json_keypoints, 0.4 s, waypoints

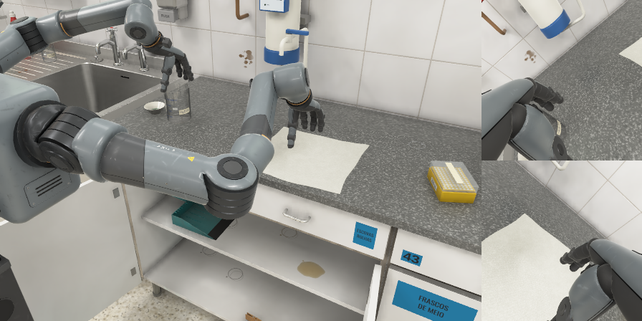R 612 -434 1025, 1 0 -100, 100 -1 1, 96, tips 17 -13 122, 29 106 123, 6 107 125, -18 107 121. L 591 -24 1112, 0 0 -100, -100 0 0, 96, tips 17 13 122, 29 -106 123, 6 -107 125, -18 -107 121. Camera -313 -818 1544, 72 45 -52, 52 -85 -2
{"right": {"points": [611.1, -433.7, 1145.4, 553.7, -433.6, 1025.1, 669.7, -434.5, 1025.7], "thumb": [16.8, -12.7, 121.9], "index": [29.1, 106.0, 123.5], "middle": [5.6, 107.0, 124.6], "ring": [-18.0, 106.8, 121.1]}, "left": {"points": [591.0, -24.2, 1231.5, 533.1, -24.2, 1111.5, 649.1, -24.1, 1111.6], "thumb": [16.8, 12.6, 122.0], "index": [29.1, -106.0, 123.5], "middle": [5.6, -106.9, 124.6], "ring": [-18.0, -107.0, 121.0]}}

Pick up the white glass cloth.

{"right": {"points": [681.3, -417.1, 1079.5, 626.5, -417.5, 958.0, 742.4, -419.1, 961.1], "index": [29.1, 105.9, 123.5]}, "left": {"points": [591.1, -23.8, 1231.6, 533.1, -23.9, 1111.6, 649.1, -23.8, 1111.5]}}
